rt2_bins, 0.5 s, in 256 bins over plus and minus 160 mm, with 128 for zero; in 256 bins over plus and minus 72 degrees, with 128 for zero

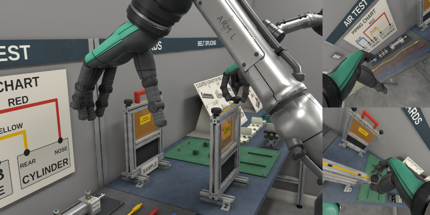R 406 -137 281, -3 -7 -100, 98 -22 -1, 35, tips 15 22 125, 24 72 125, 6 72 125, -10 40 64, -21 39 59. L 381 459 359, 0 0 -100, -100 0 0, 96, tips 15 12 123, 21 -106 124, 4 -106 125, -13 -107 122, -28 -104 102. Base. Camera 105 806 465, 51 -83 -21, -85 -52 -2

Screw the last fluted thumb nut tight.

0 127 128 128 133 133 228 162 128 128 128 128 128 128 128 128 128 128 128 129 128 128 128 128 128 128 128 128 128 0 128 128 128 128 128 128 128 128 128 128 128 128 128 128 128 128 128 128
